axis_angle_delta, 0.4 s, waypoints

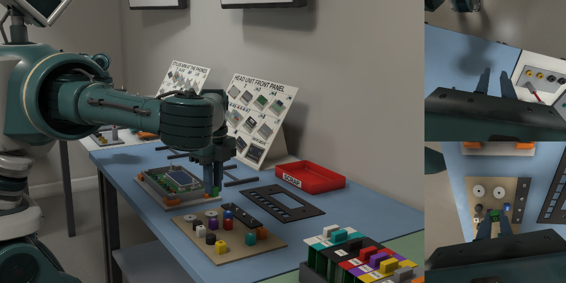R 342 -329 97, 0 -1 -100, 100 4 0, 17. L 401 353 131, -1 0 -100, 19 98 0, 23. Base. Camera -311 -1129 507, 61 75 -27, 78 -63 0

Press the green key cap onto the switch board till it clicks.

right position: 1.6 14.7 0.1; rotation: 0.06 -0.01 -1.00 6.3; gripper: 0.0
left position: 0.0 0.0 0.0
base: 0.0 0.0 0.0
